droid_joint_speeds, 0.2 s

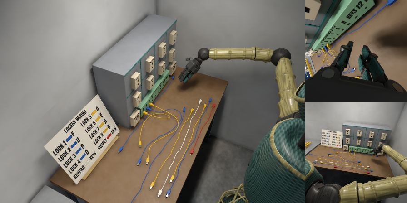R joints 122 72 54 96 -62 -51 56, 796 -471 137, 40 43 -81, -55 -59 -59, 27. Torso joints 547. Base. Camera 295 818 1265, 36 -61 -71, -86 -51 0

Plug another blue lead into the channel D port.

[0.14, -0.24, -0.23, -0.25, -0.33, -0.22, 0.68, 0.76, 0.000, 0.000, 0.000, 0.00]
